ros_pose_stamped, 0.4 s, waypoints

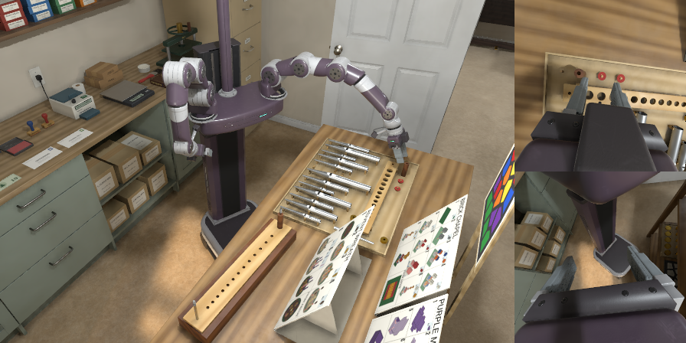R 147 -261 150, -56 48 -68, 65 76 0, 94. L 632 490 136, 40 19 -90, 44 -90 0, 44. Base. Camera 1432 -744 1147, -66 40 -63, 52 85 0
right_pose: {position: {x: 0.1473, y: -0.2614, z: 0.1505}, orientation: {x: -0.318, y: -0.859, z: -0.138, w: 0.376}}
right_gripper: {position: 0.0940}
left_pose: {position: {x: 0.6318, y: 0.4895, z: 0.1365}, orientation: {x: -0.948, y: -0.220, z: -0.223, w: 0.050}}
left_gripper: {position: 0.0444}
base: {forward: 0.0000, left: 0.0000, turn_left: 0.000}

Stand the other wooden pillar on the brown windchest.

right_pose: {position: {x: 0.1473, y: -0.2608, z: 0.1505}, orientation: {x: -0.317, y: -0.859, z: -0.138, w: 0.376}}
left_pose: {position: {x: 0.6318, y: 0.5460, z: 0.1052}, orientation: {x: -0.938, y: -0.259, z: -0.223, w: 0.062}}
base: {forward: -0.0002, left: 0.0006, turn_left: 0.000}
